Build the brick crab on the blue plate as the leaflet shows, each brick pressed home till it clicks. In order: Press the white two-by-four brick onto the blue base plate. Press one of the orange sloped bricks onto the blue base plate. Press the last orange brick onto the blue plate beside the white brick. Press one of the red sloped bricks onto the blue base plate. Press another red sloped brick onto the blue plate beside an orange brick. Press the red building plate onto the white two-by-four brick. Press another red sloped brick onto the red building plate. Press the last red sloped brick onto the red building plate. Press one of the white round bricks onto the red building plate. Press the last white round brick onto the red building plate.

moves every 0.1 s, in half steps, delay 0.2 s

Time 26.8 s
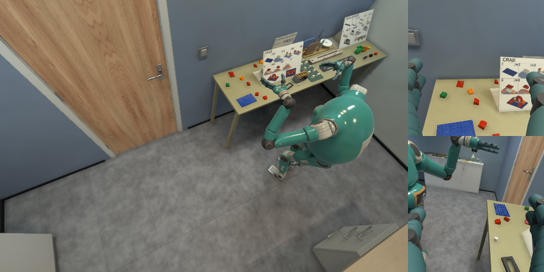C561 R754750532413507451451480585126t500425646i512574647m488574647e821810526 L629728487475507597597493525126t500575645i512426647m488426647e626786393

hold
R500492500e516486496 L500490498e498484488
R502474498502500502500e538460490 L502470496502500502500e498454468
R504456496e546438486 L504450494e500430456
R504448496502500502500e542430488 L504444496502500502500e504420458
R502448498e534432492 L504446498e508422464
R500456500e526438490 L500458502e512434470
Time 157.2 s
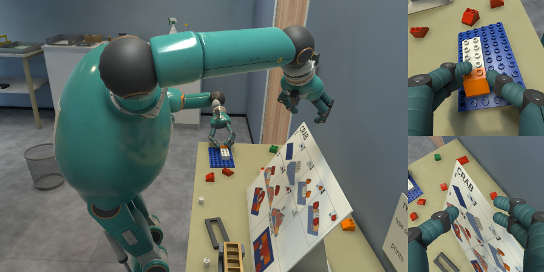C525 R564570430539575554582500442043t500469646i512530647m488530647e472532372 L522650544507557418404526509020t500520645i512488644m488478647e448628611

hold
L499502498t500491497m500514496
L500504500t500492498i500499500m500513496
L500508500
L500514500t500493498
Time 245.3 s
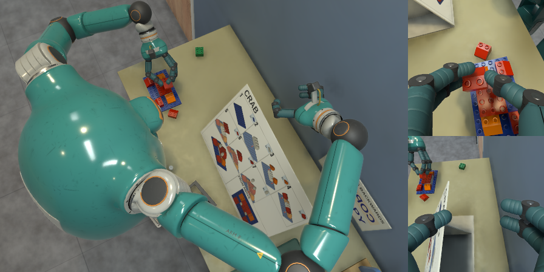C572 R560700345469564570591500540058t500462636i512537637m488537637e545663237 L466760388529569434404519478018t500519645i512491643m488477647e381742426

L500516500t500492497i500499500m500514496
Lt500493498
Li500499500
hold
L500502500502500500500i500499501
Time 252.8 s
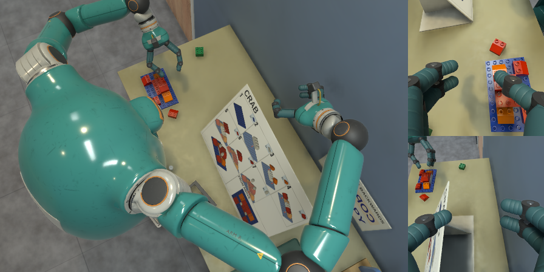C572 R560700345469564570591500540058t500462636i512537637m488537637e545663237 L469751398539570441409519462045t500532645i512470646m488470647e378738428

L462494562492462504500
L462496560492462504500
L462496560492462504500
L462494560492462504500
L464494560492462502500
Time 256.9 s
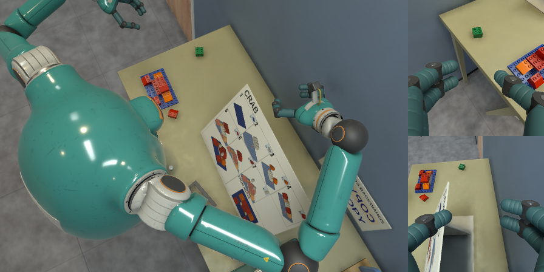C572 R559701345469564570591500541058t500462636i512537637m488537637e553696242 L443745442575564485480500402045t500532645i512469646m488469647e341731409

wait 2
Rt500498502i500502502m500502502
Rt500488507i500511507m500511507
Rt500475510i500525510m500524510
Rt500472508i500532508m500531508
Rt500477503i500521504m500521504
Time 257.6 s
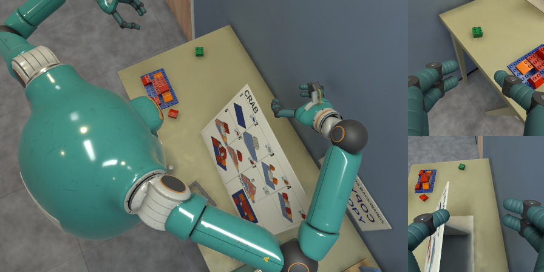C572 R559700345469564570591500541081t500450643i512548644m488548643e553695242 L443745442575564485480500402045t500532645i512469646m488469647e341731409

Ri500512500m500511501
Rt500493499i500505499m500506499
hold
hold
Rm500501500 B499501500
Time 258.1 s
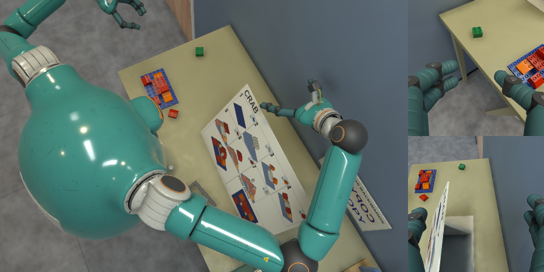C572 R559700345469564570591500541126t500426646i512573647m488573647e553695242 L443745442575564485480500402045t500532645i512469646m488469647e341731409

B495504500
B489508500
R496498500 B482513500
B475518500
B469523500
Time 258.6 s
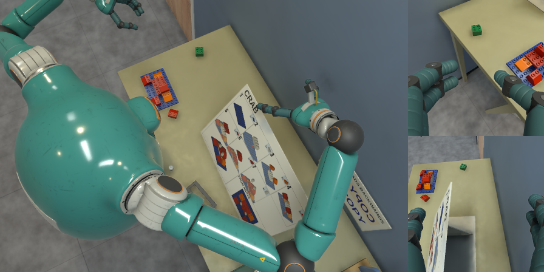C572 R555701344469564570591500541126t500425645i512574647m488574647e548695241 L438746441575565485480500402045t500532645i512469646m488469647e336731409

B463527499
B459530499
B456532500
B453534500
B450536499
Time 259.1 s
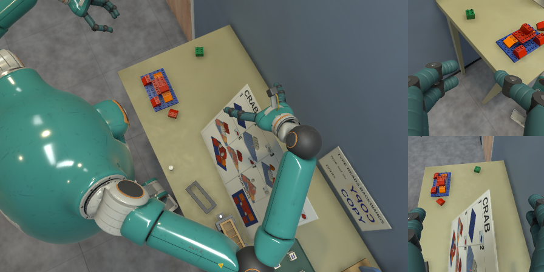C572 R529700341469564570591500540126t500425645i512574647m488574647e523696238 L413745438575564485480500402045t500532645i512469646m488469647e311731406

B449537499
B449537500
B450536500
B451535499
B454534499
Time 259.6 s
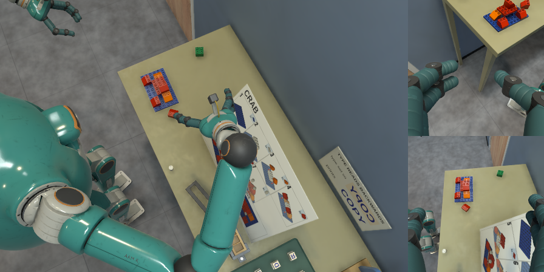C572 R496700337469564570592500540126t500425645i512574647m488574647e489696234 L379745434575564485480500402045t500532645i512469646m488469647e278731402

B457532500
B461528500
B466525500
L504500500 B472521500
B477516500
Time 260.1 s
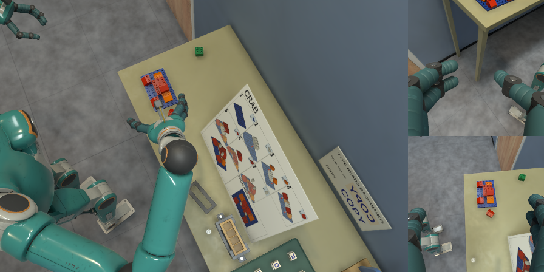C572 R468700333469564570592500540126t500425645i512574647m488574647e461696230 L351745431575564485480500402045t500532645i512469646m488469647e250731399

B484512499
B491507500
hold
hold
hold
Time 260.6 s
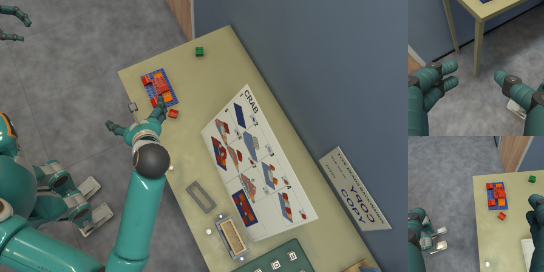C572 R458700332470564570592500540126t500425645i512574647m488574647e451695229 L342745430575564485480500402045t500532645i512469646m488469647e241731398

hold
hold
R502512508500502498500t500506500i500494500m500494500
R508528518502506498500t500512500i500488500m500488500
R510552528504512496500t500512500i500489500m500489500
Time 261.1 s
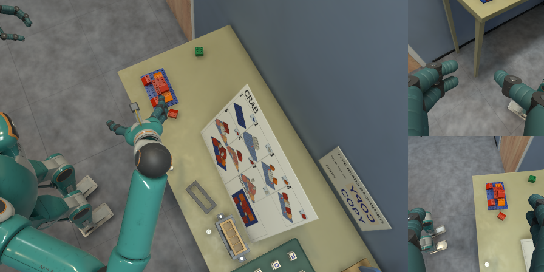C572 R459700332470564570592500540126t500425646i512573647m488574647e452695229 L342745430575564485480500402045t500532645i512469646m488469647e241731398

R512570538504518494500t500510499i500489499m500490499
R516584546504520494500t500507500i500489500m500489500
R520592550506522492500t500505500i500489500m500489500
R520598552506524490500t500505500i500488500m500488500
R520596552504524490500t500506500i500489500m500489500
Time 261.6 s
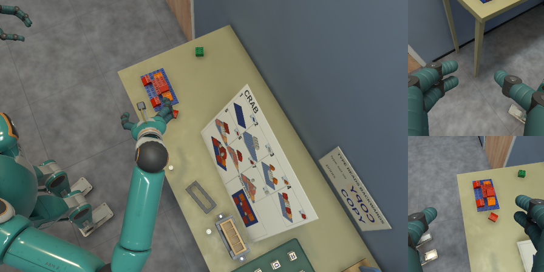C572 R463721344485563576597493525095t500442646i512554647m488554647e451705231 L342746430575564485480500402045t500532645i512469646m488469647e241731398

R518596552504524492500t500507500i500489500m500489500
R520596552504524490500t500508500i500488500m500488500
R520598552504524490500t500509500i500488500m500488500
R520594552502524490500t500509500i500488500m500488500
R516588546502522492500t500509500i500495500m500495500
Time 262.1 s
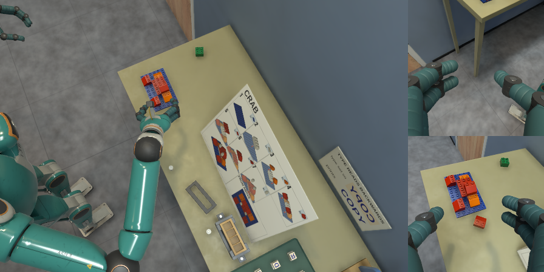C572 R469747358507560579599484503068t500452646i512537647m488537647e450720239 L342745430575564485480500402045t500532645i512469646m488469647e241731398

R514576538502518492500t500509500i500495500m500495500
R510556524500512494500t500511500
R506536514500506496500t500503499i500496499m500496499
R504518504t500512497i500489497m500488497
R502506500500502500500t500502500i500499500m500499500
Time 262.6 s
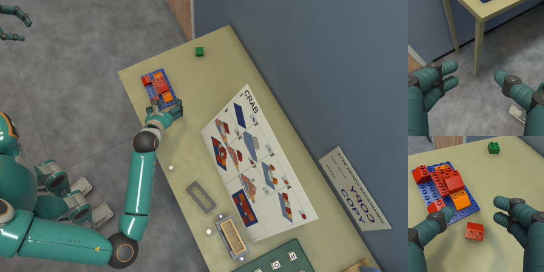C572 R473765367521559578597479489047t500465646i512529647m488529647e446734248 L342745430575564485480500402045t500532645i512469646m488469647e241731398

Rt500511498i500494499m500494499
Rt500500501i500505501m500505501
R500504498i500504501
R502526490
R506550482e490510486
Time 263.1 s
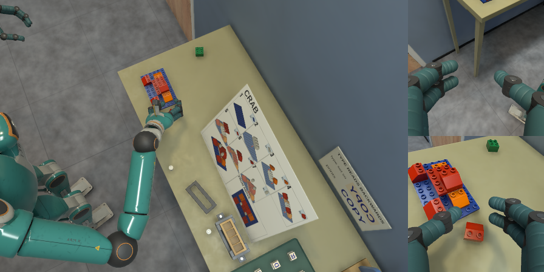C572 R473766366522559578597479488037t500472645i512526646m488526646e446735248 L342745430575564485480500402045t500532645i512469646m488469647e241731398

R504552486e490510490
R502536494
R500524500
R500518500
hold
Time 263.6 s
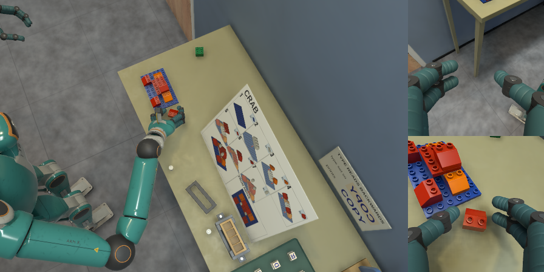C572 R474777364522559578597479488041t500470645i512528647m488528646e443738246 L342746430575564485480500402045t500532645i512469646m488469647e241731398

R500502500
R500500500
hold
Rt500504500i500497500m500497500
Rt500503500m500498500
R502502500i500497500m500498500
Rt500504500i500495500m500496500
R500500500t500504500i500495500
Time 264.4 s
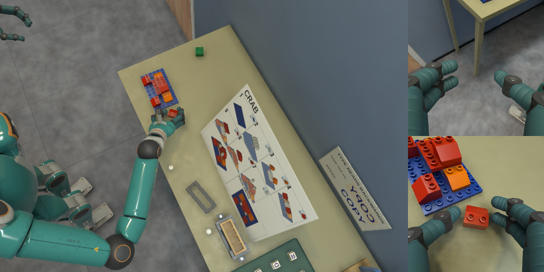C572 R474778364522559578597479488036t500473645i512526647m488526646e443738247 L342745430575564485480500402045t500532645i512469646m488469647e241731398

Rt500504500i500495500m500496500
Rt500504500i500495500m500496500
Rt500504500m500496500
Rt500502500m500499500
Rt500507497i500495498m500494498
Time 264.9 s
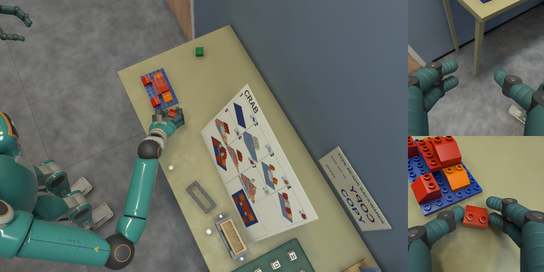C572 R474778364522559578597479488027t500477645i512520647m488523646e443738247 L342745430575564485480500402045t500532645i512469646m488469647e241731398

Rt500512495i500492496m500490496
Rt500513495i500491496m500488496
Rt500512496i500493498m500486496
R500492500
R500482500m500484496
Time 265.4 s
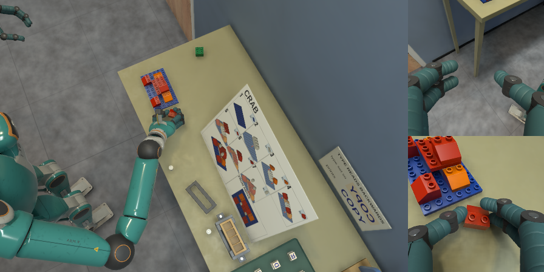C572 R474778364522559578597479488019t500482644i512511643m488524646e443738246 L342745430575564485480500402045t500532645i512469646m488469647e241731398

R500464502500498500500i500498500m500483495
R498444506500492500500
R496424512500484500500
R494410518500478500500t500509497i500501500m500485495
R492408524498470500500t500508498m500486496
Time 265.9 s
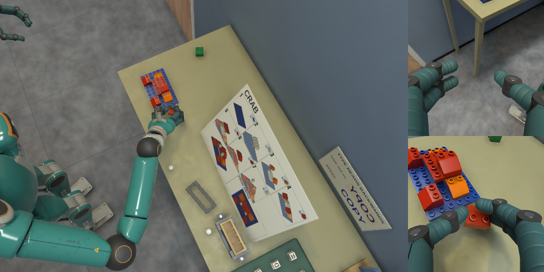C572 R474768365519559579597479492016t500482644i512507643m488524647e447731246 L342745430575564485480500402045t500532645i512469646m488469647e241731398

R490412532498464500500t500507498i500502501
R484426546500462500500
R478448560500462500500
R472478574500462502500t500507498i500501500
R470506580500462500500t500506498i500501500m500488496
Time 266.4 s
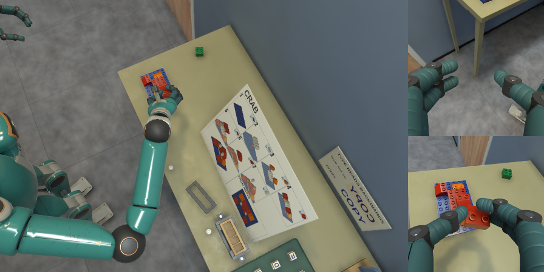C572 R470746374495559581595479522018t500482645i512509644m488524647e454719258 L342745430575564485480500402045t500532645i512469646m488469647e241731398

R472534572500466500500i500502500
R478552560500472500500t500506498
R484562540500480498500
R490562524500486498500t500508497i500499500m500487496
R498550510t500509497
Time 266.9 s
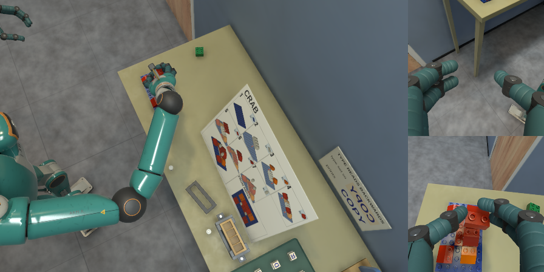C572 R462752392470559575584480550019t500481645i512510644m488523647e450724281 L342746430575565485480500402045t500532645i512469646m488469647e241731398

R500532504m500486496
R502516500i500499500
hold
Rm500487496
hold
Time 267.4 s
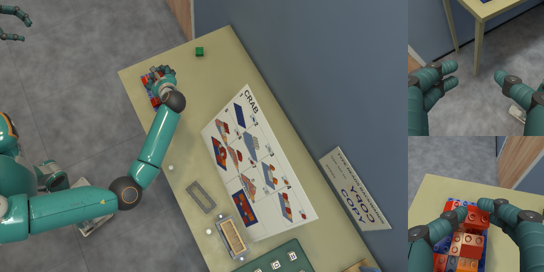C572 R462762394467559574582479553018t500481645i512509644m488523647e448727284 L342745430575564485480500402045t500532645i512469646m488469647e241731398

R500502498t500507498i500501500
R500510498502500498500
R502520500504502496500
R502526500504504496500m500488497
R502524500502504496500
R502518498
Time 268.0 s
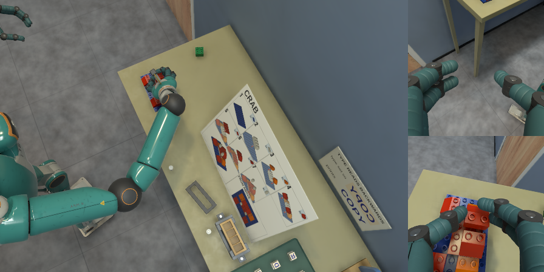C572 R462766394470558576582476551019t500481645i512510644m488523646e447730283 L342746430575564484480500402045t500532645i512469646m488469647e241731398

R502510496
R502506496
hold
hold
Rt500507498
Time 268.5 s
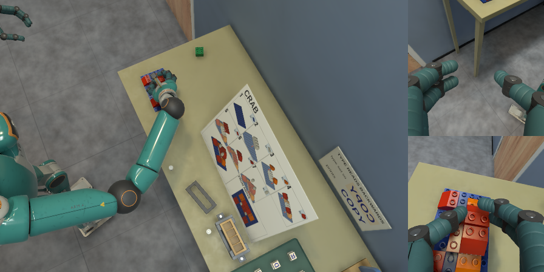C572 R462769394471558576583475551019t500480645i512510644m488523647e446731283 L342745430575564485480500402045t500532645i512469646m488469647e241731398

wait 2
R500500500502500500500
hold
R500502500
R500502500500498498500
hold
R500504500500500500500
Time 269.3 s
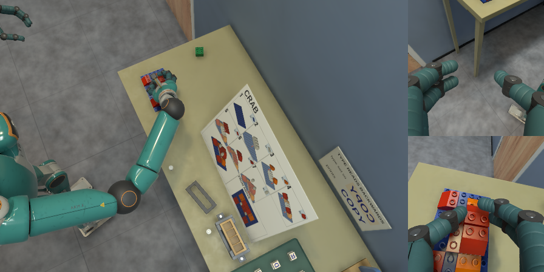C572 R462769394471558576582475550019t500480645i512510644m488523647e446731283 L342745430575564485480500402045t500532645i512469646m488469647e241731398

R500508500
R500512500
R500516500t500506499i500501501m500489497
R500520500
hold
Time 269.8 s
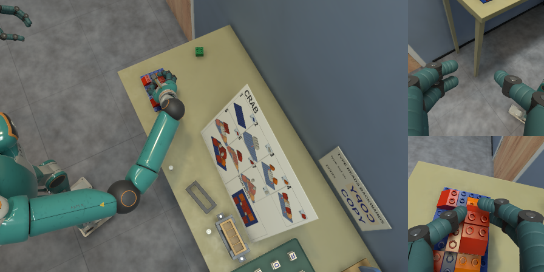C572 R462770394471557577582474551019t500481645i512510644m488523647e446732283 L342745430575564485480500402045t500532645i512469646m488469647e241731398

R500516500t500505498i500501500m500490497
Rt500504498i500501500m500491497
Rt500503499i500502500
Rt500502500m500493499
R500510498t500501500i500499500m500498500
R500506498t500499500i500499500m500501500
R500504498t500498500i500501500m500502500
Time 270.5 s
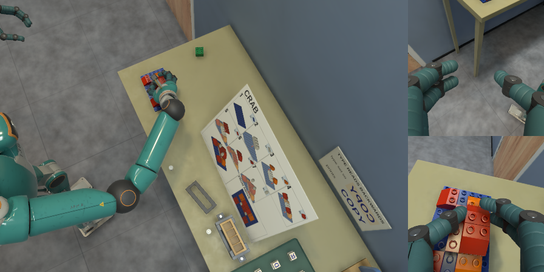C572 R462771394471557577582474551021t500481645i512513645m488524647e446732283 L342746430575564484480500402045t500532645i512469646m488469647e241731398

R502500500t500496500i500504500m500503500
Rt500495500i500505500m500504500
R500496500t500494500i500511501
Ri500510501m500501500
R500498500i500508501m500498500
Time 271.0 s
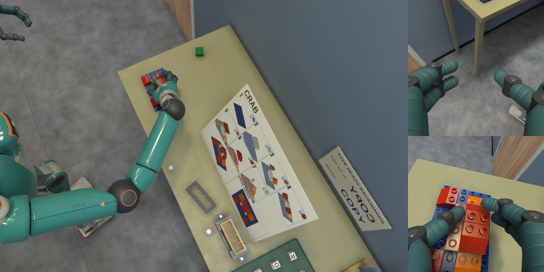C572 R462770394471558576582474551030t500475645i512517645m488528647e446732283 L342745430575564485480500402045t500532645i512469646m488469647e241731398

R500492500i500505501
R500480498t500504500i500497501m500496500
R500462494500502500500i500497501m500495500e516480484
R502444486500504500500t500504500i500496500m500495500
R502430468500510498500t500501500i500499500m500499500
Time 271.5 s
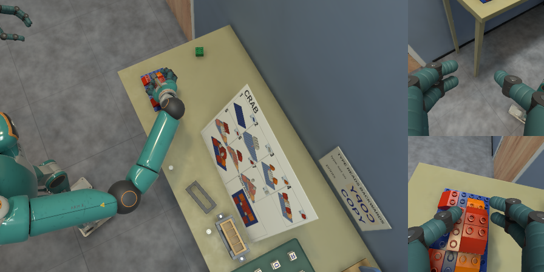C572 R462766393472558576583474550031t500475645i512523647m488525647e448730281 L342745430575564485480500402045t500532645i512469646m488469647e241731398

R506424448500516498500t500505499i500495499m500495499
R508430426500520500500t500502500i500499500m500498500
R510442412500524500500t500505499i500496499m500495499
R510458402502526498500t500499501i500501500m500501500
R510470398502526498500m500500501
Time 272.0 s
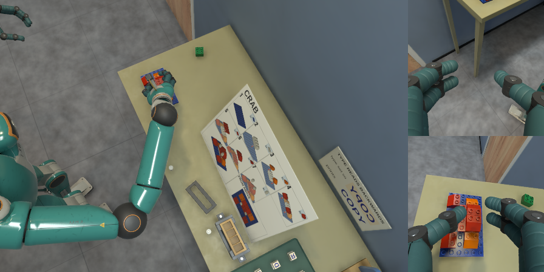C572 R465747378485558580589473537023t500480645i512519646m488520646e454721260 L342745430575564484480500402045t500532645i512469646m488469647e241731398

R510484392500526498500m500501501
R512494390500528498500e478450384
R512502388500528500500
R512508390500526500500
R510522396500526498500
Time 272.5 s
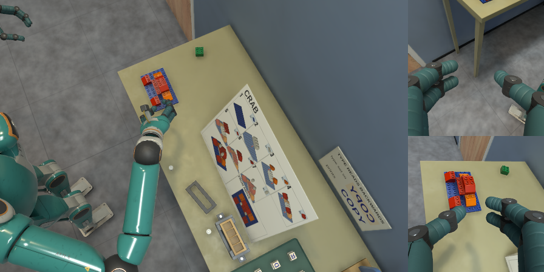C572 R469743348508558581595470512025t500479646i512520646m488521647e449710228 L342745430575564484480500402045t500532645i512469646m488469647e241731398

R510536404498528498500
R508554412498528498500
R508568420500526498500
R508574432500524500500
R506568444498520500500
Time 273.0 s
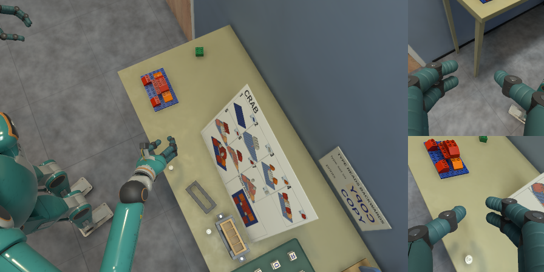C572 R471754323528558576594468489025t500479646i512520646m488521647e437704208 L342746430575564484480500402045t500532645i512469646m488469647e241731398

R504552462498514498500
R502534478500508498500
R502516492500504500500
hold
R500502500
